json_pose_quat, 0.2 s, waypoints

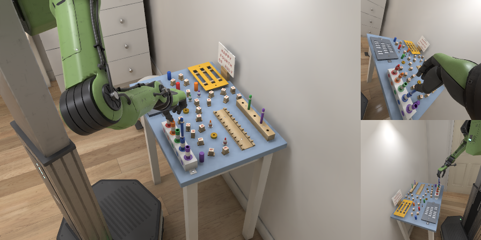R 241 -275 210, 13 4 -99, 94 30 14, 22, tips 15 28 125, 24 65 126, 6 65 125, -10 40 66. Base. Camera -262 -884 927, 48 55 -69, 73 -69 -4
{"arm": {"position": [0.241, -0.275, 0.210], "rotation": [0.040, 0.590, 0.805, 0.056], "gripper": 0.022, "thumb": [0.015, 0.028, 0.125], "index": [0.024, 0.065, 0.126], "middle": [0.006, 0.065, 0.125], "ring": [-0.010, 0.040, 0.066]}, "base": [0.000, 0.000, 0.000]}

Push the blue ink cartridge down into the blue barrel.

{"arm": {"position": [0.241, -0.275, 0.209], "rotation": [0.040, 0.590, 0.804, 0.055], "gripper": 0.007, "thumb": [0.016, 0.028, 0.125], "index": [0.021, 0.049, 0.121], "middle": [0.005, 0.050, 0.119]}}
